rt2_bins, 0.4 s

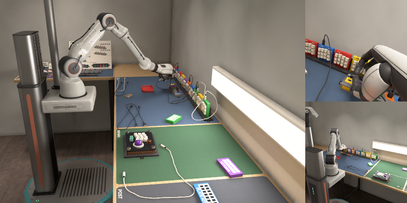R 737 384 80, 33 43 -84, 92 4 38, 0, tips 24 54 154, 28 78 156, 9 64 89, -14 61 80, -31 59 72. Base. Camera 350 -1652 659, 12 93 -35, 99 -12 1

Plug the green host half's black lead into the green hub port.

0 129 117 134 90 132 117 255 130 138 121 130 120 121 128 128 128 128 128 128 128 128 128 128 128 128
